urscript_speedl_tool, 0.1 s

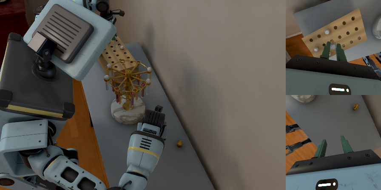R 77 999 659, 1 97 26, 100 0 -7, 45. L -121 1010 1367, 26 96 -5, -20 0 -98, 20. Base. Camera 1220, 3 74 67, 100 -5 0

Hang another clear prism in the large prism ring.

speedl(in_tool([0.000, 0.000, 0.000, 0.00, 0.00, 0.00]), a=5) # right
rq_move(150) # right
speedl(in_tool([0.141, 0.140, -0.121, 0.05, -0.01, -0.17]), a=5) # left
rq_move(255) # left
set_base([0.000, 0.000, 0.00])
